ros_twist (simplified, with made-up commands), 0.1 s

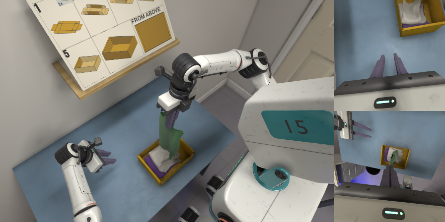R 409 54 329, 2 19 -98, -9 -98 -19, 2. L 573 262 81, -4 -42 -91, -99 11 0, 33. Base. Camera 184 331 969, 36 -41 -84, -73 -68 2

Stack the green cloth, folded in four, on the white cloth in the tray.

right_twist: {linear: {x: 0.010, y: 0.135, z: -0.026}, angular: {x: -0.04, y: -0.02, z: 0.00}}
right_gripper: {position: 0.000}
left_twist: {linear: {x: 0.000, y: 0.000, z: 0.000}, angular: {x: 0.00, y: 0.00, z: 0.00}}
left_gripper: {position: 0.033}
cmd_vel: {linear: {x: 0.000, y: 0.000}, angular: {z: 0.00}}
